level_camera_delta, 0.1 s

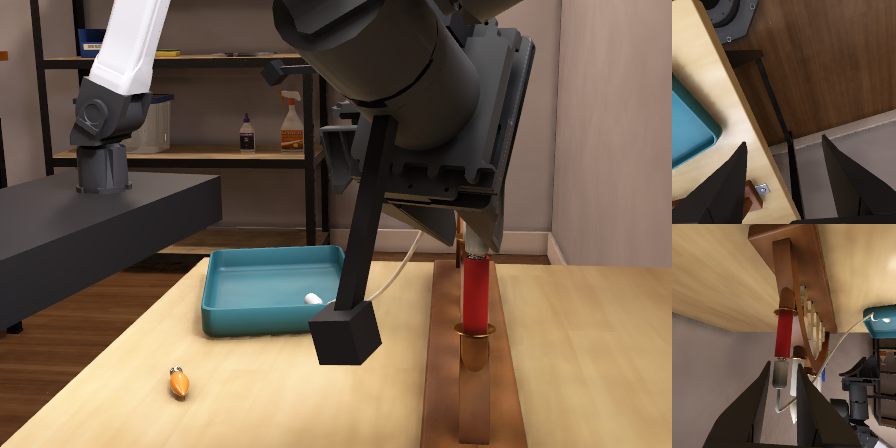R 77 119 481, 47 50 73, -84 1 54, 27. L 12 170 973, 6 100 0, 35 -2 94, 75. Camera 257, 0 23 97, 100 1 0

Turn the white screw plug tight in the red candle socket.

R499502500500500501500 L500500500
